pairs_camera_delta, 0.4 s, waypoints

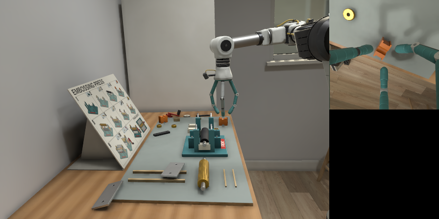R 262 13 1251, 6 97 22, 26 -23 94, 45, tips 0 -29 199, 25 15 199, -25 14 199. Base. Camera 379, -6 -97 -23

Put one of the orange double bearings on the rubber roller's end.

position x=+0 y=+29 z=+7 rotation rx=+0.4 ry=+0.4 rz=-0.1 grip=+1 thumb thumb_x=+0 thumb_y=+0 thumb_z=+0 index index_x=+0 index_y=+0 index_z=+0 middle middle_x=+0 middle_y=+0 middle_z=+0 | base forward=+0 left=+0 turn_left=+0.0
